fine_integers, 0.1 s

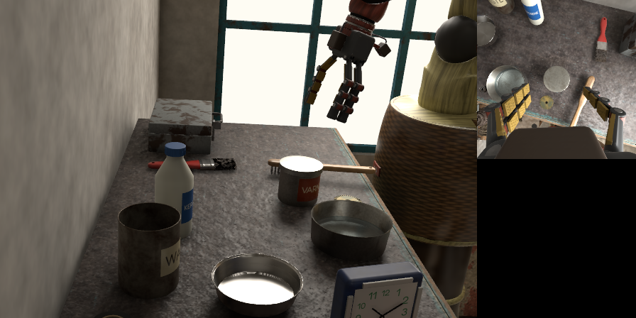R 438 290 217, 31 9 -95, 30 -95 0, 115. Camera 701 1503 561, -6 -93 -36, -100 4 7
43767,28973,21672,-30174,-4617,-5058,11498

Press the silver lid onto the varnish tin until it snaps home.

done
